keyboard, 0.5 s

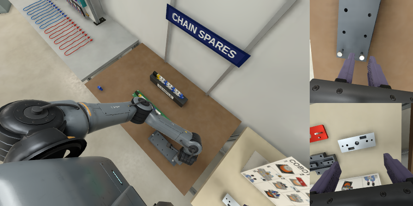R 464 734 -288, 0 100 0, -68 0 73, 94. L 149 852 -18, 0 100 0, 71 0 70, 30. Base. Head 47 69. Camera 920, 0 93 36, 100 0 0

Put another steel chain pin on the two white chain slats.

L> f15 w1
